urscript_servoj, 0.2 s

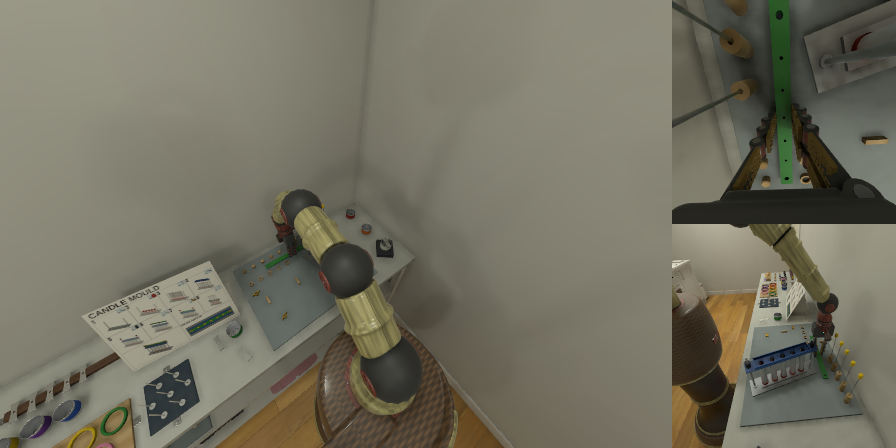R joints 6 54 29 59 0 38 -95, 730 -69 39, -1 0 -100, -100 1 1, 23. Torso joints 429. Base. Camera 46 144 1057, 52 -39 -76, -60 -80 0
servoj([0.0976, 0.9393, 0.5021, 1.0295, -0.0057, 0.6685, -1.6561])
rq_move(210)
set_torso([0.429])
set_base([0.000, 0.000, 0.0000])

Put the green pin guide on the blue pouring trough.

servoj([0.0976, 0.8837, 0.5014, 1.0632, -0.0057, 0.6906, -1.6562])
rq_move(224)
